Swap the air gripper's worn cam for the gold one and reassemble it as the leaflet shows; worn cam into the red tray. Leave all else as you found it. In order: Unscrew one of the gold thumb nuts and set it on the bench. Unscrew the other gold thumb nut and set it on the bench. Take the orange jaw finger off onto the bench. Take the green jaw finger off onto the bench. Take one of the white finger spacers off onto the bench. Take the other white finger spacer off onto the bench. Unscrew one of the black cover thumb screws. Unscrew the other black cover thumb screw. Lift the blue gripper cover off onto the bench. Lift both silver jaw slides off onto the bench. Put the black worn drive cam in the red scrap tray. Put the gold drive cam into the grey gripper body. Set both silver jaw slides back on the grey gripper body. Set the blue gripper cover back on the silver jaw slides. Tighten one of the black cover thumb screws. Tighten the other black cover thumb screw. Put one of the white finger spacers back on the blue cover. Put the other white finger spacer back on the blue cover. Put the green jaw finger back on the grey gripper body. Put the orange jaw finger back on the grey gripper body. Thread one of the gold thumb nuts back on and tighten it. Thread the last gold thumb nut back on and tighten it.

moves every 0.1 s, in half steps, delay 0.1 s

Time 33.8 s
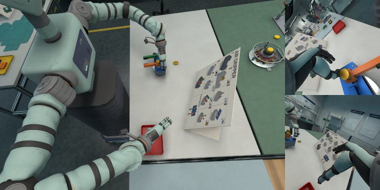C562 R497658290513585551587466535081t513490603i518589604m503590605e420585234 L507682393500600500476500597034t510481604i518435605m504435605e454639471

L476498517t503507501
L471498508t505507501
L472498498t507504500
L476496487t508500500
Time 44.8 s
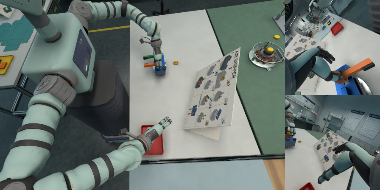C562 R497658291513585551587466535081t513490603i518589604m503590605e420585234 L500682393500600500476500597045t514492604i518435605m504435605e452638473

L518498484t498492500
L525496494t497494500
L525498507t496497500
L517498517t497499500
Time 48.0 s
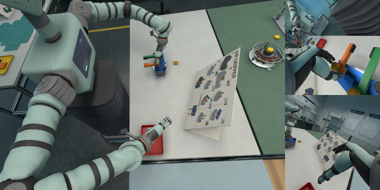C562 R497658290513585551587466535081t513490603i518589604m503590605e420585234 L502683400500600500540500592040t512487604i518435605m504435605e459637467

L496496501502592499500
L498496501502586499500
L498496501502552499500
L498498501502518499500
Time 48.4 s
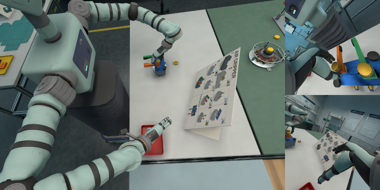C562 R497658290513585551587466535081t513490603i518589604m503590605e420585234 L502682400500600500590500545040t513487604i518435605m504435605e469632454

hold
hold
hold
hold
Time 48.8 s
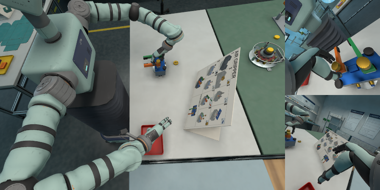C562 R497658290513585551587466535081t513490603i518589604m503590605e420585234 L502683400500600500593500537040t513487604i518435605m504435605e470632452

L497496502t500494500i500506500m500505500
L495496503t500489500i500511500m500511500
Lt500488500i500512500m500511500
Lt500498500i500502500m499500500
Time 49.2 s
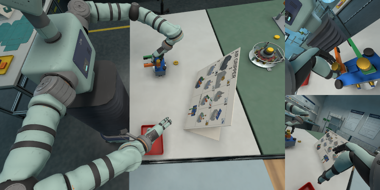C562 R497658290513585551587466535081t513490603i518589604m503590605e420585234 L501682400500600500593499537026t513480605i518442606m504442605e470632452

Lt501495499i500503499m500500499
L497498502500494500500t501491497i500506498m500501499
L497498502500460500500t501490497i500507498
L497498502500422500500t501490497i500507498m500503499
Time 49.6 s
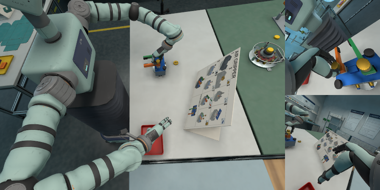C562 R497658290513585551587466535081t513490603i518589604m503590605e420585234 L501682400500600501590499543021t512478604i518445605m504444604e469632453

L497496502500408500500t502490498m500502500
L497496502497406500500
L497496502497406500500t503490498
L496496501500406500500
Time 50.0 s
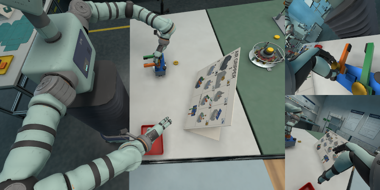C562 R497658290513585551587466535081t513490603i518589604m503590605e420585234 L501682400500600501542499591020t511477604i518445605m503445604e460636465

L497498500500404500500
L497496500499404498500e453506541
L497496500499406498500
L497496500499406498500t505490498i499507498e471510518
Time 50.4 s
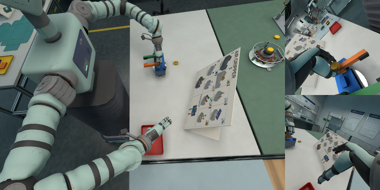C562 R497658290513585551587466535081t513490603i518589604m503590605e420585234 L501682400500600501470499595020t511477604i518445605m503445605e450637476

L497496500499406498500
L497498500499406498500
L496498498500404500500
L499496498500404500500e515550455
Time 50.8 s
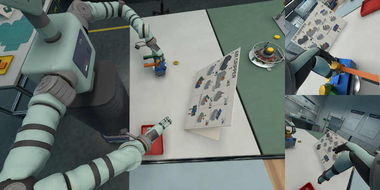C562 R497658290513585551587466535081t513490603i518589604m503590605e420585234 L501682400499600500415499552020t512477604i518444605m503445605e445641478

L499496498502404499500
L499498498502404499500
L499496498502404499500
L497496500502412499500
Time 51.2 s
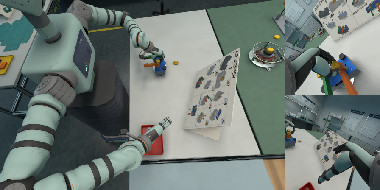C562 R497658290513585551587466535081t513490603i518589604m503590605e420585234 L501682400499600499402499481020t513477604i518444605m503445605e449651466

L500492500503446498500
L500490500
hold
L497492502
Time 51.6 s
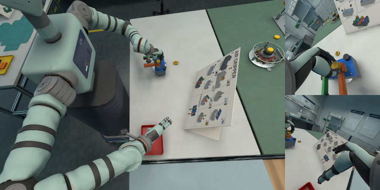C562 R497658290513585551587466535081t513490603i518589604m503590605e420585234 L501682400500600500413500450020t513477604i518444605m503445605e451659454

Lt502491498m500502499
hold
Lt501493498i499506498
Lt500498500i500502500m500501500
Lt500501500i500499500m500499500
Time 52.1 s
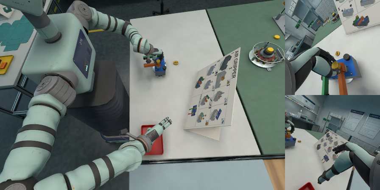C562 R497658290513585551587466535081t513490603i518589604m503590605e420585234 L501682400500600500413500450020t513477604i518444605m503446604e451659454

Li500499500m500498500
Lt501502500i500498500m500497500
Lt501502500i500498500m500497500
Lt500504500i500496500m500496500
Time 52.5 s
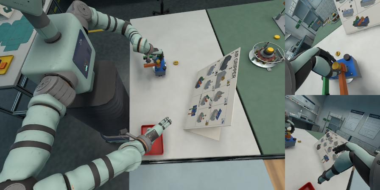C562 R497658290513585551587466535081t513490603i518589604m503590605e420585234 L501681400500600500413500450024t513479605i518441606m503443605e451659454

Li500497500
Lm500497501
hold
L498498501500506500500
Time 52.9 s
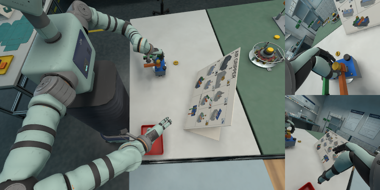C562 R497658290513585551587466535081t513490603i518589604m503590605e420585234 L501681400500600500413500450031t513482605i518438606m503439605e451659454

L498502501498542501500
L497504502498582501500
L498502504499600498500
L498498504499606498500
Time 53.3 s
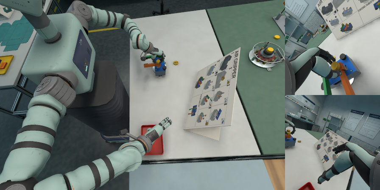C562 R497658290513585551587466535081t513490603i518589604m503590605e420585234 L501682400499600501401500490032t513483605i518438606m503439605e450653463

L497498502498608501500
L497498502498608501500
L498496501497608500500
L500494503497606500500
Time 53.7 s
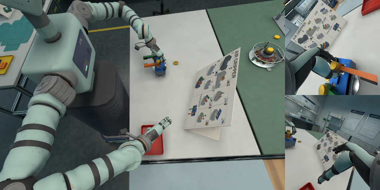C562 R497658290513585551587466535081t513490603i518589604m503590605e420585234 L501683400500600502425499566032t513483605i518438606m503439605e446641477

L500494503497606500500
L500496503498608501500
L500496500498608501500e546502455
L499496498498606501500
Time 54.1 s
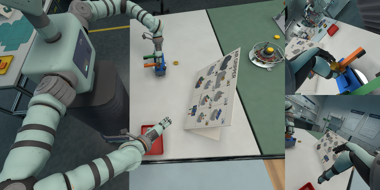C562 R497658290513585551587466535081t513490603i518589604m503590605e420585234 L501682401501600501497499600032t513483605i518438606m503439605e451634476

L497496500498606501500
L497496500500608500500
L498496501500608500500
L498496501503602500500
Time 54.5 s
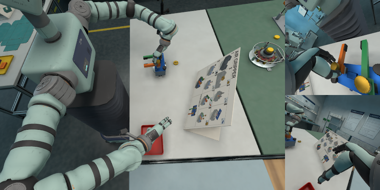C562 R497658290513585551587466535081t513490603i518589604m503590605e420585234 L501682400501600499571500570032t513483605i518438606m503439605e463633463

L498496501503566500500
hold
L495496503500504500500
L496498505
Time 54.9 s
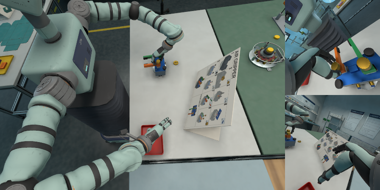C562 R497658290513585551587466535081t513490603i518589604m503590605e420585234 L502682400500600500593500538032t513483605i518438606m503439605e470630453

hold
Lt499497500i500503500m500503500
Lt499494500i500506500m500506500
L497500500
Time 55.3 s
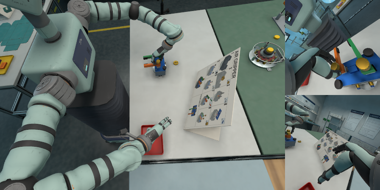C562 R497658290513585551587466535081t513490603i518589604m503590605e420585234 L501682400500600500593500537029t513481605i518440606m503440606e470630453

Lt500495500i500506500m500506500
Lt500499500i500502500m500501500
Lt500495499i499503499m500501499
L497498502500496500500t501490497i499505498m500502498
L498498501500464500500t501488497i499507498
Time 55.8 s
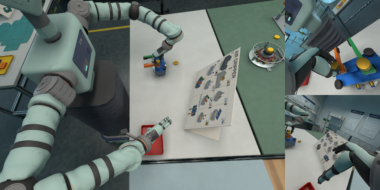C562 R497658290513585551587466535081t513490603i518589604m503590605e420585234 L501683400500600500593500537021t512478605i518444606m503445606e470630453

L498498501500426500500m500503499
L497496502500408500500i500508498m500504499
L495496503499406498500
L497496502499406498500
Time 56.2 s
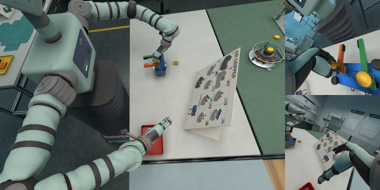C562 R497658290513585551587466535081t513490603i518589604m503590605e420585234 L501683400500600501566499576020t512477605i518444605m503445605e464633462

L498496501500406500500
L498498501500406500500
L498498501499406498500
L498496501499406498500e463500534
